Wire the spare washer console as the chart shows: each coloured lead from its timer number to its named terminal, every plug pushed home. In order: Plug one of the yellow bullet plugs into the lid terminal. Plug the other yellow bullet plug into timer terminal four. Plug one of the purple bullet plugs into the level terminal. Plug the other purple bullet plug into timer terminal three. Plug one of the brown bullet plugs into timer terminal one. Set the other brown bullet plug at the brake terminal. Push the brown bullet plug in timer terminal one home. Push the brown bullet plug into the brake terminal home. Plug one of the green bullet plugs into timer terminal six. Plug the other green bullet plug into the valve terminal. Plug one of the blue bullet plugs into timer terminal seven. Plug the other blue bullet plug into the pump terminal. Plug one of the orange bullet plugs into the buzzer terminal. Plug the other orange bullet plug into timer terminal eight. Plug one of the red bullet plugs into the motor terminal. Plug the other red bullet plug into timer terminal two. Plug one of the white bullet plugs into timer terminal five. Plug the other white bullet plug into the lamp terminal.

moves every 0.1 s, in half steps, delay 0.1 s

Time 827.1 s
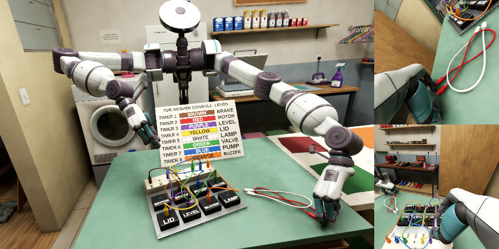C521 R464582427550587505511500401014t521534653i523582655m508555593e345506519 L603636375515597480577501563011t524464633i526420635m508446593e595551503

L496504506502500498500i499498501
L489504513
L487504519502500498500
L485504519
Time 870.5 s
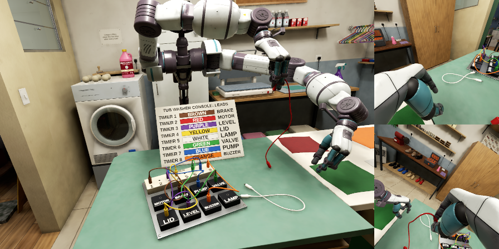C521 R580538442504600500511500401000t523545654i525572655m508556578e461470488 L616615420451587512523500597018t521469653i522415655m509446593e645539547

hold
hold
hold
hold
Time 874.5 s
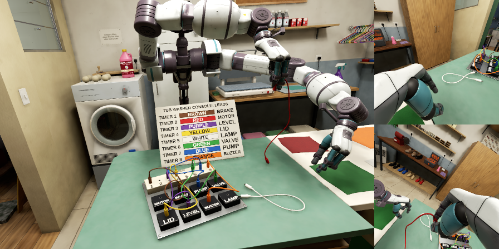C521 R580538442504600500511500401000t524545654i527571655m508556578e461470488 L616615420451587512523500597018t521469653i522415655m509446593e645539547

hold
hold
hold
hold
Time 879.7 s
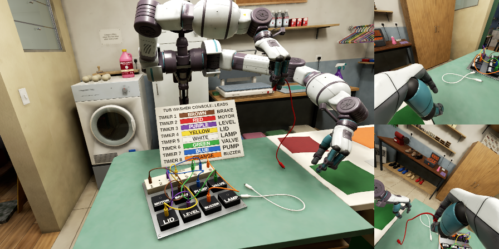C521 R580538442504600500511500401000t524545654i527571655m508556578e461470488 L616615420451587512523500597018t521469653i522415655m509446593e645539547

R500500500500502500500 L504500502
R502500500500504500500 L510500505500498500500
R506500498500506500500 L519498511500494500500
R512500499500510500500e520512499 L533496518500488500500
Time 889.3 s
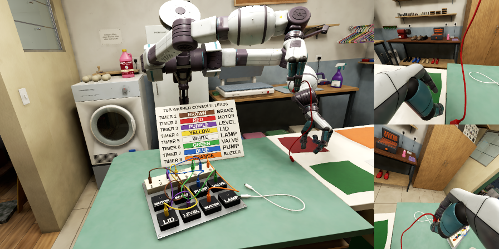C521 R597540438503600498451500413000t524545653i527571655m508556578e497488496 L627615454458587474448500586018t521469653i522415655m509446593e662526595

hold
hold
hold
hold
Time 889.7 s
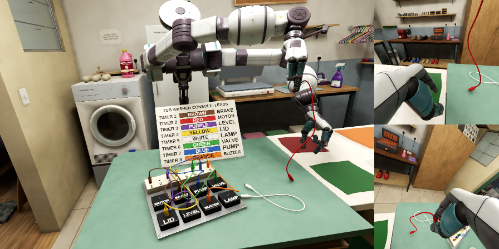C521 R597540438503600498451500413000t524545653i527571655m508556578e497488496 L627615454458587474448500586018t521469653i522415655m509446593e662526595

hold
R500502500
R500504500
R500506500
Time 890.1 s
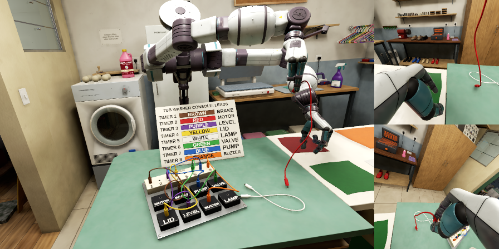C521 R597540438503600498451500413000t524545653i527571655m508556578e497488495 L627614454458587474448500586018t521469653i522415655m509446593e662526595

R500506500
R500506500
R500504500
R500504500
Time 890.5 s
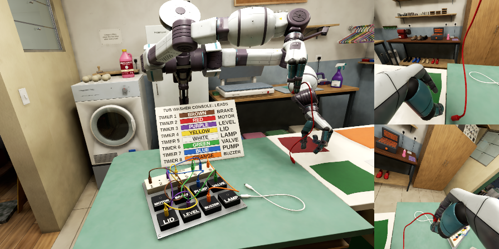C521 R597541438503600498451500413000t524545653i527571655m508556578e497489495 L627615454458587474448500586018t521469653i522415655m509446593e662526595

R500504500
R500506500
R500506500
hold
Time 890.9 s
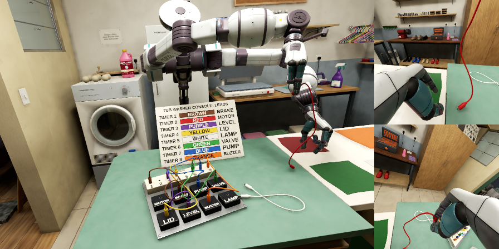C521 R597543438503600498451500413000t524545653i527571655m508556578e497489495 L627614454458587474448500586018t521469653i522415655m509446593e662526595

hold
hold
hold
hold
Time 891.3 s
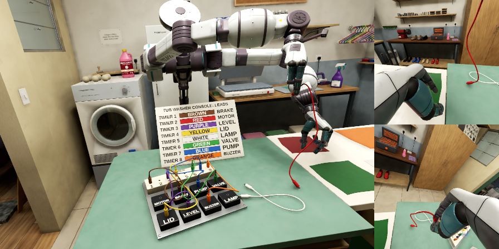C521 R597543438503600498451500413000t524545653i527571655m508556578e497490495 L627614454458587474448500586018t521469653i522415655m509446593e662526595

hold
hold
hold
hold
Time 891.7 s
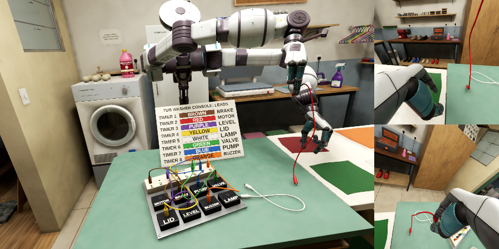C521 R597543438503600498451500413000t524545653i527571655m508556578e497490495 L627615454458587474448500586018t521469653i522415655m509446593e662526595

hold
hold
hold
hold
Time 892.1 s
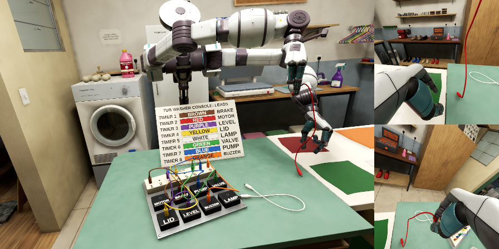C521 R597543438503600498451500413000t524545653i527571655m508556578e497490495 L627615454458587474448500586018t521469653i522415655m509446593e662526595

hold
hold
hold
hold
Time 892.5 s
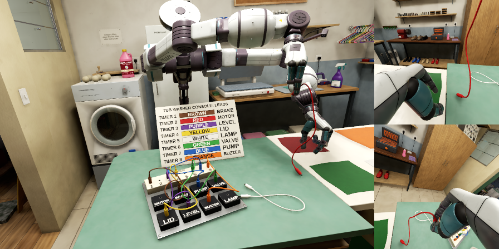C521 R597543438503600498451500413000t524545653i527571655m508556578e497490495 L627615454458587474448500586018t521469653i522415655m509446593e662526595

hold
hold
hold
hold
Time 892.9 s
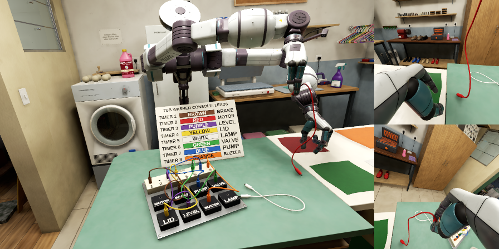C521 R597543438503600498451500413000t524545653i527571655m508556578e497490495 L627615454458587474448500586018t521469653i522415655m509446593e662526595

hold
hold
hold
hold
R500498498
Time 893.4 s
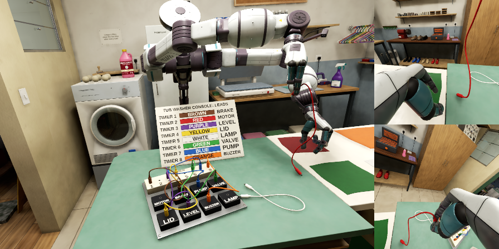C521 R597543438503600498451500413000t524545653i527571655m508556578e497490495 L627615454458587474448500586018t521469653i522415655m509446593e662526595

R502496496
R504496496
R504496496
R504496496
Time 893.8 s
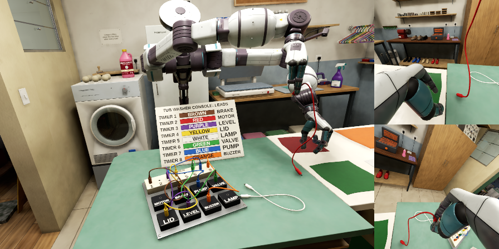C521 R597542437503600498451500413000t524545653i527571655m508556578e498490495 L627614454458587474448500586018t521469653i522415655m509446593e662526595

R504496496
R504496496
R504496496
R504496496
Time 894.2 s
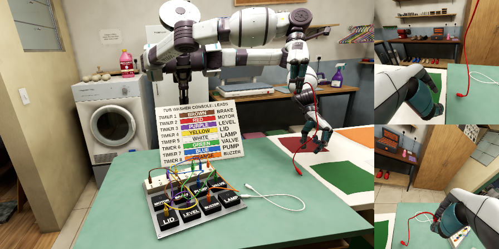C521 R598541436503600498451500413000t524545653i527571655m508556578e499490496 L627615454458587474448500586018t521469653i522415655m509446593e662526595

R504496496
R502498498
hold
hold
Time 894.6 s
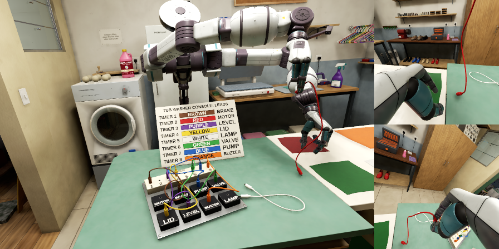C521 R599541436503600498451500413000t524545653i527571655m508556578e500490497 L628615454458587474448500586018t521469653i522415655m509446593e662526595

hold
hold
hold
hold
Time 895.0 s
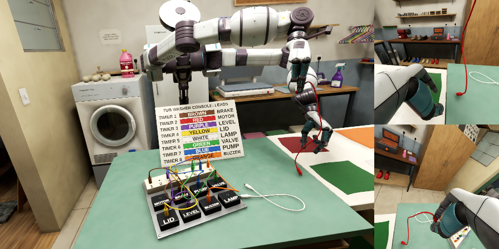C521 R599541436503600498451500413000t524545653i527571655m508556578e500490497 L627615454458587474448500586018t521469653i522415655m509446593e662526595

hold
hold
hold
hold
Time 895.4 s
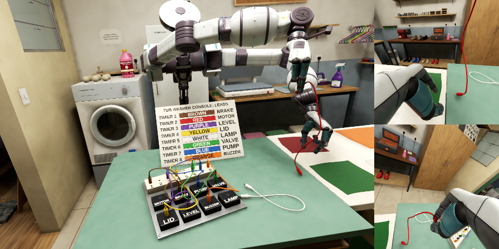C521 R599541436503600498451500413000t524545653i527571655m508556578e500490497 L627615454458587474448500586018t521469653i522415655m509446593e662526595

hold
hold
hold
hold
hold
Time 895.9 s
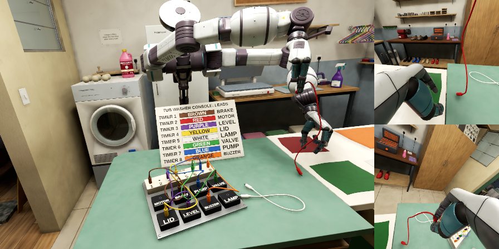C521 R599541436503600498451500413000t524545653i527571655m508556578e500490497 L627615454458587474448500586018t521469653i522415655m509446593e662526595

L496504498496494498500
L490508493490490495500
L485510489484488491500
L481512487481486489500
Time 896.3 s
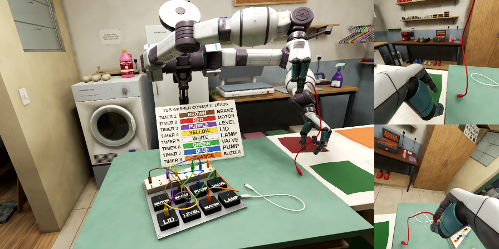C521 R599541436503600498451500413000t524545653i527571655m508556578e500490497 L627616453461587468444505583018t521469653i522415655m509446593e662527594

L479514487479484489500
L475516485479482489500
L469522476473478483500
L460526468469476478500
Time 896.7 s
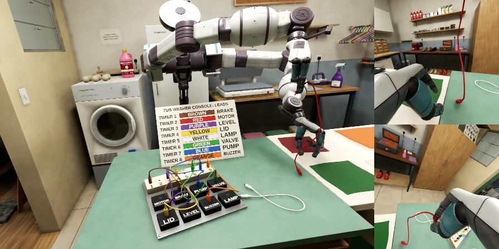C521 R599541436503600498451500413000t524545653i527571655m508556578e500490497 L623618449474583451436523573018t521469653i522415655m509446593e661531592

L452530465471476480500
L448534461477480485500
L454532465485488489500
L467524474
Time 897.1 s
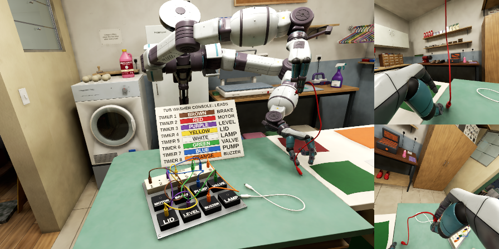C521 R599541436503600498451500413000t524545653i527571655m508556578e500490497 L612625440494574433430545556018t521469653i522415655m509446593e655546575

L483514485
L490508493
L496504498
L498502498
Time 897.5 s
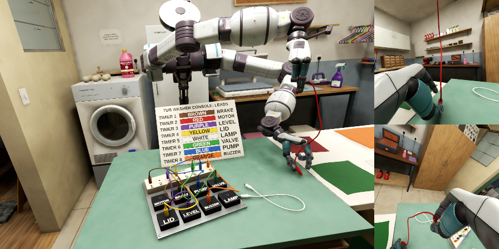C521 R599541436503600498451500413000t524545653i527571655m508556578e500490497 L610627438495573432430546555018t521469653i522415655m509446593e653549571

hold
hold
hold
hold
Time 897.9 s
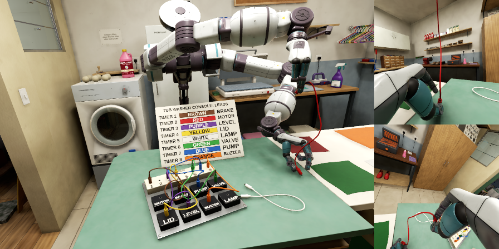C521 R599541436503600498451500413000t524545653i527571655m508556578e500490497 L610627437495574432430546555018t521469653i522415655m509446593e653549571

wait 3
L494502502i500502500
L490504501t500496500i501506500
L488504501i501506500
L490502501t500496500i501506500
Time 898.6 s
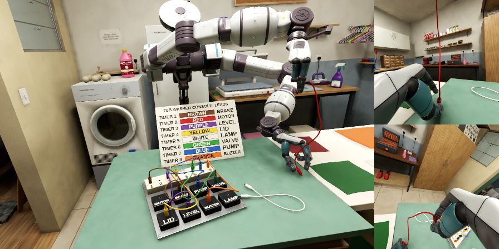C521 R599541436503600498451500413000t524545653i527571655m508556578e500490497 L609628438495574432430546555016t521468653i523417655m509446593e653549571

Rt503519494i502477491 L494502502t500497500i501506500
Lt500497500i501506500
Lt500497500i501506500
Lt500496500i501506499
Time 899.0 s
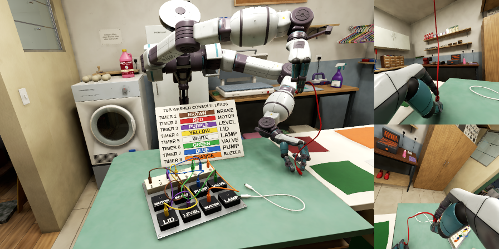C521 R599541436503600498451500413000t524544654i527571655m508556578e500490497 L607628438495574432430546555008t522463653i524425655m509446593e653550570

Rt504521493 Lt500496500i501506499
Lt500496500i500506500
Lt500497499i500503499
Lt501490497i502510496m500500497
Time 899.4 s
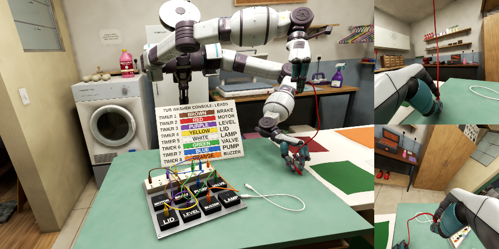C521 R599541436503600498451500413000t524544654i527570655m508556578e500490497 L607628438495574432430546555002t522461653i525430656m509446593e653550570

Lt502482494i503516492m500501496
Lt502479493i503520492
Lt502480494m500500496
Lm500500496
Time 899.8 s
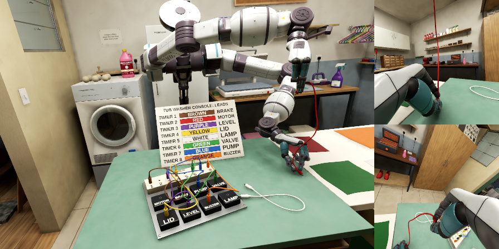C521 R599541436503600498451500413000t524544654i527570655m508556578e500490497 L607628438495574432430546555000t521458652i525433654m509447589e653550570

Lm500500496
Lm500500496
hold
Lm500500496
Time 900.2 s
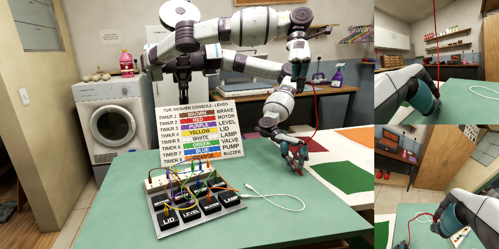C521 R599541436503600498451500413000t524544654i527570655m508556578e500490497 L607628438495574432430546555000t521458653i525433654m509446583e653550570

hold
hold
Lm500499498
hold
hold
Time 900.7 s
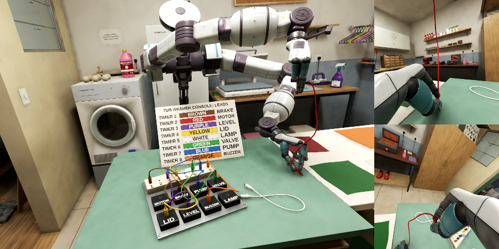C521 R599541436503600498451500413000t524544654i527570655m508556578e500490497 L607628438495574432430546555000t521458653i525433654m509446579e653550570

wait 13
Rt505521493
hold
hold
hold
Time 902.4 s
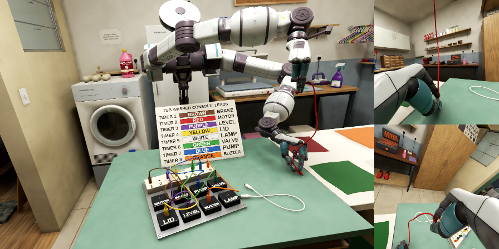C521 R599541436503600498451500413000t524544654i527570655m508556578e500490497 L607628438495574432430546555000t521458653i525433654m509445579e653550570

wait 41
Lm500499500
Lt503484495i503514494m500500502
Lt502495498i501501498m500503505
Lt501503500i499490500m500501508
Lt501505501i498489501m500500508
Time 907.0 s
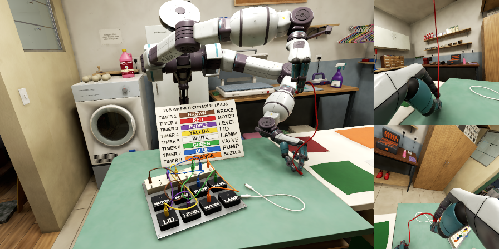C521 R599541436503600498451500413000t525544654i527570655m508556578e500490497 L607628438495574432430546555000t521458653i525432654m509446581e653550570

Lt500506501i497490501m500499507
Li499495501m500499506
Rt506522492i501479491 Lt500501500i500499500m500500503
Li500501500m500500502
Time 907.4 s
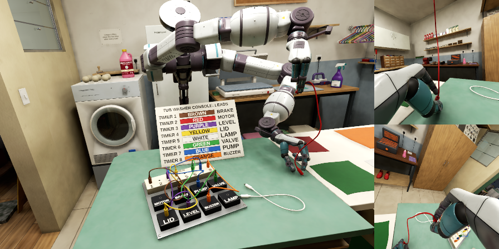C521 R599541436503600498451500413000t525544654i527570655m508556578e500490497 L607628438495574432430546555010t521463653i523420655m509446591e653550570

hold
Rt504521493
hold
Rt501521493i502480492 L502500498e498494494
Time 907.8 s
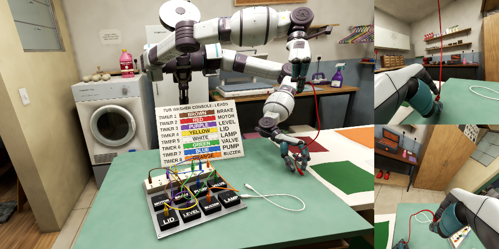C521 R599541436503600498451500413000t528543654i526570655m508556578e500490497 L607628438495574432430546555009t521463653i523421655m509446593e653550570

L504500496
L504500496
Rt500521493 L504502496
L504500496
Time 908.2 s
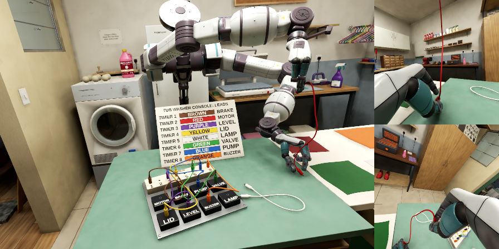C521 R599541436503600498451500413000t528543654i524570655m508556578e500490497 L608628437495574433430546555009t521463653i523421655m509446593e653549570

hold
hold
Rt499521493
hold
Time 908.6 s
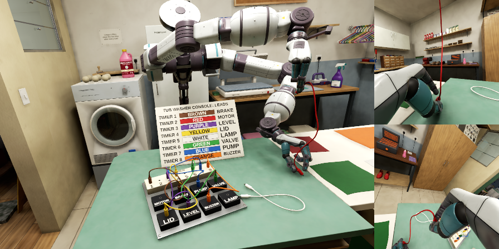C521 R599541436503600498451500413000t527543654i524570655m508556578e500490497 L608628437495574432430546555009t521463653i523421655m509446593e653549570

hold
hold
hold
Rt499521493
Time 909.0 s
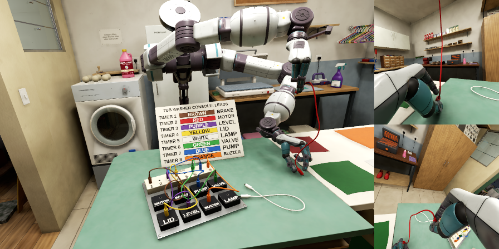C521 R599541436503600498451500413000t526543654i524570655m508556578e500490497 L608628437495574432430546555009t521463653i523421655m509446593e653549570

hold
hold
hold
hold
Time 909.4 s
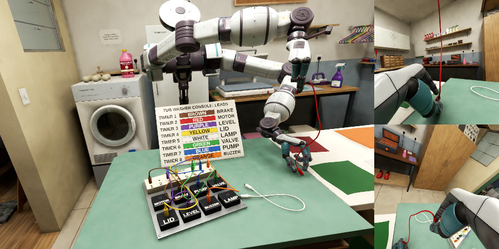C521 R599541436503600498451500413000t525543654i524570655m508556578e500490497 L608628437495574432430546555009t521463653i523421655m509446593e653549570

Rt499521493i504479492
hold
hold
hold
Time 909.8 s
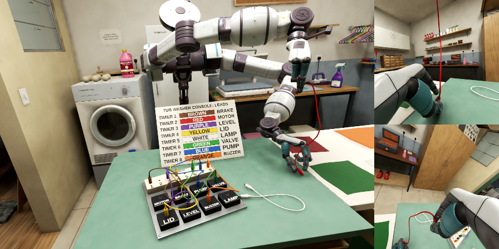C521 R599541436503600498451500413000t523544654i525570655m508556578e500490497 L608628437495574432430546555009t521463653i523421655m509446593e653549570

hold
hold
Rt504521493i502479491
hold
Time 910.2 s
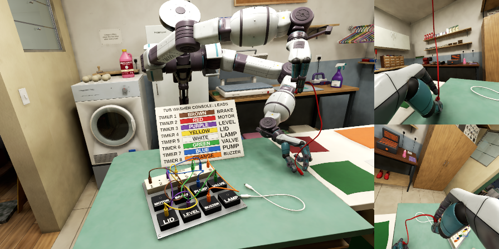C521 R599541436503600498451500413000t521544654i526570655m508556578e500490497 L608628437495574432430546555009t521463653i523421655m509446593e653549570

hold
hold
hold
hold
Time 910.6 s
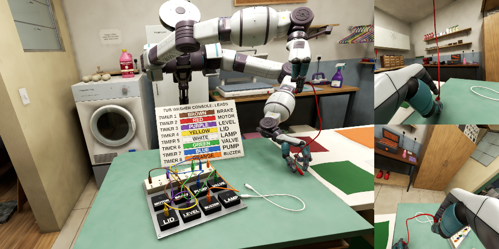C521 R599541436503600498451500413000t521544654i524570655m508556578e500490497 L608628437495574432430546555009t521463653i523421655m509446593e653549570

hold
hold
hold
hold
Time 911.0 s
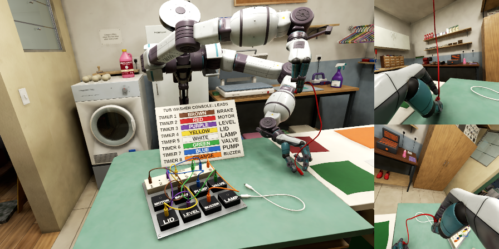C521 R599541436503600498451500413000t521544654i524570655m508556578e500490497 L608628437495574432430546555009t521463653i523421655m509446593e653549570

hold
hold
hold
hold
L500500498500498492500
